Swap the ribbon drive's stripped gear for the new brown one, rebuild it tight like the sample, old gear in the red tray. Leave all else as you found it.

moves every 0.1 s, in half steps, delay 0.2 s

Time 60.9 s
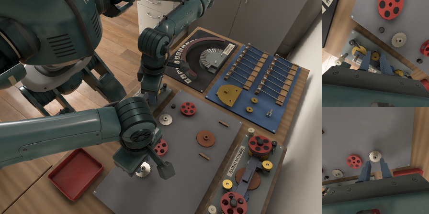C554 R495628299500600501444501417027e424558275 L500632356500600500459500409027e537577421

L500500500500612500500e500502500
L500500500500612500500
L500500500500612500500
L500500500500612500500
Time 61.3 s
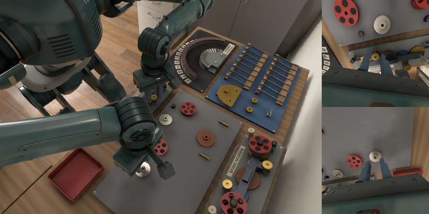C554 R495628299500600501444501417027e424558275 L500632356500600500408500460027e537578421

L500500500500612500500e500502500
L500500500502612500500
L500500500502612500500
L500500500500612500500
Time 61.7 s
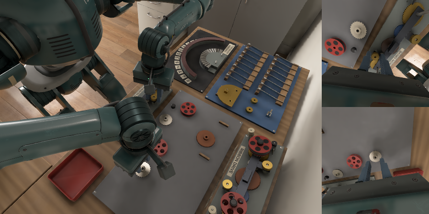C554 R495628299500600501444501417027e424558275 L500632356500600500409500541027e537579421

L500500500499612502500e501502504
L500500500500610502500
L500500500500610500500
L500500500500612500500
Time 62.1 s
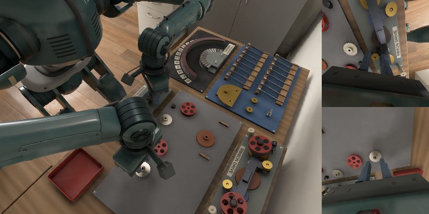C554 R495628299500600501444501417027e424558275 L500632356499600500469499595027e537580420

L500500500500612500500e500496500
L500500500500614500500
L500500500498612500500
L500500500499604502500
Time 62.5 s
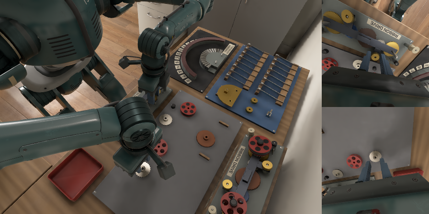C554 R495628299500600501444501417027e424559275 L500632356500600501549499587027e537581420

L500500500500566500500
L500500500500524500500
hold
L500500500500500500500
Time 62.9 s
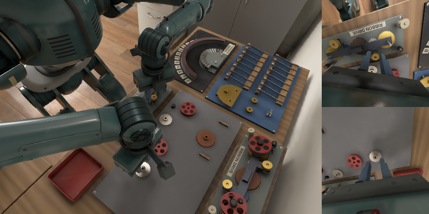C554 R495628299500600501444501417027e424559275 L500632356500600500590500544027e537581420

L500500500500492500487
L500500500500454500500
L500500500500412500500e500490502
L500500500502392500500
